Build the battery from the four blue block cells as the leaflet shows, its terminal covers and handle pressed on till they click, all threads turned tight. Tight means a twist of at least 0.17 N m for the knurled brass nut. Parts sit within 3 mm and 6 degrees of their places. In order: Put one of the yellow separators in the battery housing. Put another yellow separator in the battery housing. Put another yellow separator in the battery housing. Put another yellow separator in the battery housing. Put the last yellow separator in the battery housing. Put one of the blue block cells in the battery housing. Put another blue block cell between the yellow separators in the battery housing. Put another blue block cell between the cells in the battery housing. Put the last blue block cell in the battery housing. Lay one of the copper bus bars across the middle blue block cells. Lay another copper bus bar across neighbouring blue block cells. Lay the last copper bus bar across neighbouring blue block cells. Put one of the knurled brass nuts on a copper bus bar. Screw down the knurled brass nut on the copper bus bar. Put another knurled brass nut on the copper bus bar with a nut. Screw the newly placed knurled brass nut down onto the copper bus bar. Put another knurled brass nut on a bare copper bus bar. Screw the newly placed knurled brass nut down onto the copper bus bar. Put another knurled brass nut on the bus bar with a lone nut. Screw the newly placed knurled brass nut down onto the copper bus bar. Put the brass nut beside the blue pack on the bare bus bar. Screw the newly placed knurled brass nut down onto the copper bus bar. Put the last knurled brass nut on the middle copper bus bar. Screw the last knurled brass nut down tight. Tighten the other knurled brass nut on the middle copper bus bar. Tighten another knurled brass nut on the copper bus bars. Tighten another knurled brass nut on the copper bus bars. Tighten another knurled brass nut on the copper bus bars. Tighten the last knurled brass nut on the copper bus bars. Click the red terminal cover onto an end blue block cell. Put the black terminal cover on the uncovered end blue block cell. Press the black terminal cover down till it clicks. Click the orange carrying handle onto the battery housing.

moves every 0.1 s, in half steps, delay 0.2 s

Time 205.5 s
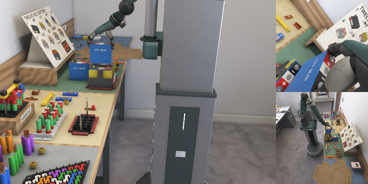C522 R459600648497599514400497504096t516494624i521614618m504613622e532472634

B519500500
B517500500
hold
hold
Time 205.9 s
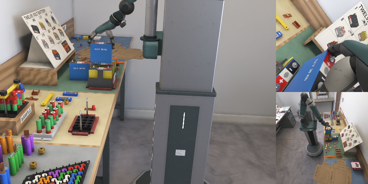C522 R459600652497599515400497504096t516494624i521614618m504613622e532472638

Rt498538499i500473506m500476502
hold
hold
hold
